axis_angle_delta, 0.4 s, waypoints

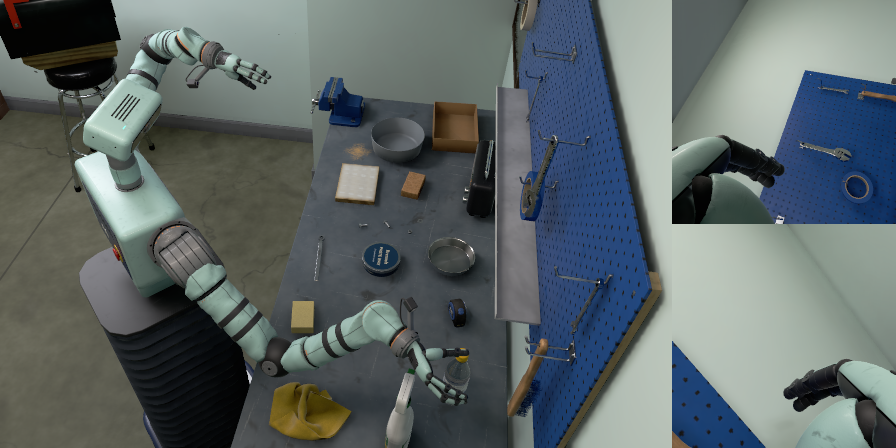R 332 -810 464, 70 -71 -7, -71 -70 0, 81, tips 13 -10 103, 18 89 104, 4 89 105. L 350 -22 694, 61 -53 -59, 3 76 -64, 81, tips 13 10 103, 18 -89 104, 3 -90 105. Camera -212 -1172 1537, 39 57 -73, 82 -57 -1

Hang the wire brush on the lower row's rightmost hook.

right position: -0.8 0.7 0.1; rotation: -0.32 -0.27 -0.91 0.1; thumb: 0.0 0.0 0.0; index: 0.0 0.0 0.0; middle: 0.0 0.0 0.0
left position: 0.0 0.0 0.0; index: 0.0 0.0 0.0; middle: 0.0 0.0 0.0
